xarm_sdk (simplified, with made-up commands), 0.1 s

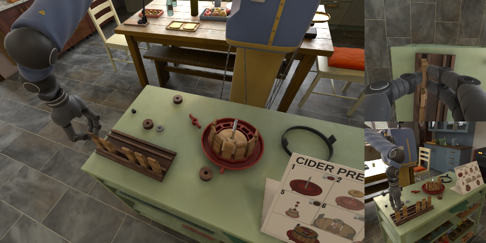R 960 -471 137, -6 -1 -100, -100 -1 6, 3, tips 0 -15 176, 15 11 178, -15 11 178. Camera 1145 64 652, -55 -34 -77, -43 90 -9
arm.set_servo_cartesian([960.3, -470.9, 136.8, 176.8, -0.3, -89.1])
arm.set_gripper_position(18)
arm.move_thumb(0.0, -15.1, 176.3)
arm.move_index(15.2, 10.6, 177.7)
arm.move_middle(-15.2, 10.7, 177.6)

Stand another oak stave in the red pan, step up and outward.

arm.set_servo_cartesian([960.1, -471.1, 182.9, 176.8, -0.3, -91.1])
arm.set_gripper_position(0)
arm.move_thumb(0.0, 0.8, 168.9)
arm.move_index(15.2, -0.8, 172.2)
arm.move_middle(-15.2, -0.8, 172.1)
